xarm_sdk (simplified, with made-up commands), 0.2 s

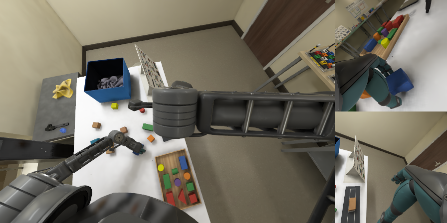R 387 42 539, 0 0 -100, 100 0 0, 96, tips 15 -12 123, 21 106 124, 4 106 125, -13 107 122. L 190 237 33, 1 -1 -100, 16 99 -1, 61, tips 15 -8 125, 24 -85 125, 6 -85 125, -10 -40 66. Base. Head 17 69. Camera 213 17 903, 35 11 -93, 30 -95 0
right.set_servo_cartesian([386.7, 41.7, 538.6, -180.0, 0.0, 90.0])
right.set_gripper_position(850)
right.move_thumb(15.0, -11.9, 123.1)
right.move_index(21.1, 105.6, 124.2)
right.move_middle(3.9, 106.2, 125.3)
right.move_ring(-12.5, 106.7, 121.6)
left.set_servo_cartesian([190.3, 237.2, 32.8, -179.6, 0.4, 170.7])
left.set_gripper_position(544)
left.move_thumb(15.3, -8.2, 124.6)
left.move_index(23.6, -84.7, 125.5)
left.move_middle(5.9, -84.7, 125.3)
left.move_ring(-10.0, -40.5, 65.9)
base.move(0.0, 0.0, 0.0)
head.move(17.3, 68.7)

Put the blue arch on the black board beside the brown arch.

right.set_servo_cartesian([386.7, 41.6, 538.6, -180.0, 0.0, 90.0])
left.set_servo_cartesian([190.3, 237.4, 32.9, -179.7, 0.4, 170.7])
left.set_gripper_position(361)
left.move_thumb(15.3, -19.2, 124.6)
left.move_index(23.6, -72.7, 125.5)
left.move_middle(5.9, -72.7, 125.3)
left.move_ring(-10.0, -40.5, 66.0)
